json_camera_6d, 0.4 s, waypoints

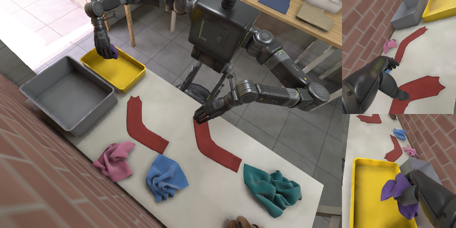R -358 -350 963, -7 43 90, 25 88 -40, 12, tips 15 32 125, 21 60 125, 4 59 126, -12 54 122, -28 56 109. L 171 2 798, -7 42 90, 97 -18 16, 89, tips 15 5 124, 21 -99 125, 3 -99 125, -12 -99 122, -27 -99 105. Base. Camera 892, 7 -42 -90
{"right": {"position": [-0.358, -0.350, 0.963], "rotation": [0.967, -0.196, 0.166, 0.247, 0.883, -0.398], "gripper": 0.012, "thumb": [0.015, 0.032, 0.125], "index": [0.021, 0.060, 0.125], "middle": [0.004, 0.059, 0.126], "ring": [-0.012, 0.054, 0.122], "little": [-0.028, 0.056, 0.109]}, "left": {"position": [0.171, 0.002, 0.798], "rotation": [-0.232, -0.889, 0.396, 0.970, -0.181, 0.161], "gripper": 0.089, "thumb": [0.015, 0.005, 0.124], "index": [0.021, -0.099, 0.125], "middle": [0.003, -0.099, 0.125], "ring": [-0.012, -0.099, 0.122], "little": [-0.027, -0.099, 0.105]}, "base": [0.000, 0.000, 0.000]}

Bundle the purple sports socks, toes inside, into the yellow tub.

{"right": {"position": [-0.402, -0.369, 0.997], "rotation": [0.980, -0.139, 0.141, 0.186, 0.895, -0.405], "gripper": 0.000, "thumb": [0.015, 0.036, 0.124], "index": [0.021, 0.058, 0.125], "middle": [0.004, 0.058, 0.125], "ring": [-0.013, 0.053, 0.121], "little": [-0.027, 0.055, 0.109]}, "left": {"position": [0.171, 0.002, 0.798], "rotation": [-0.232, -0.889, 0.395, 0.970, -0.181, 0.162], "gripper": 0.089, "thumb": [0.015, 0.005, 0.124], "index": [0.021, -0.099, 0.125], "middle": [0.004, -0.099, 0.125], "ring": [-0.012, -0.099, 0.122], "little": [-0.027, -0.100, 0.105]}, "base": [0.000, 0.000, 0.000]}
